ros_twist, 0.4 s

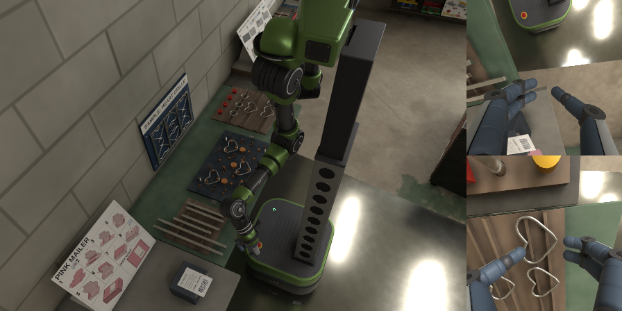R 303 -492 843, 0 1 -100, -100 1 0, 53, tips 0 -36 133, 12 35 134, -12 35 134. L 71 471 920, 0 0 -100, -94 34 0, 22, tips 0 20 146, 12 -19 147, -12 -19 147. Base. Camera -174 1029 2211, 29 -58 -76, -91 -42 -4

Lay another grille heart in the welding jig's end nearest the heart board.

right_twist: {linear: {x: 0.008, y: -0.001, z: -0.001}, angular: {x: 0.00, y: 0.00, z: 0.00}}
right_gripper: {position: 0.053}
right_thumb: {thumb_x: 0.000, thumb_y: 0.000, thumb_z: 0.000}
right_index: {index_x: 0.000, index_y: 0.000, index_z: 0.000}
right_middle: {middle_x: 0.000, middle_y: 0.000, middle_z: 0.000}
left_twist: {linear: {x: 0.000, y: 0.000, z: 0.000}, angular: {x: 0.00, y: 0.00, z: 0.00}}
left_gripper: {position: 0.022}
left_thumb: {thumb_x: 0.000, thumb_y: 0.000, thumb_z: 0.000}
left_index: {index_x: 0.000, index_y: 0.000, index_z: 0.000}
left_middle: {middle_x: 0.000, middle_y: 0.000, middle_z: 0.000}
cmd_vel: {linear: {x: 0.000, y: 0.000}, angular: {z: 0.000}}
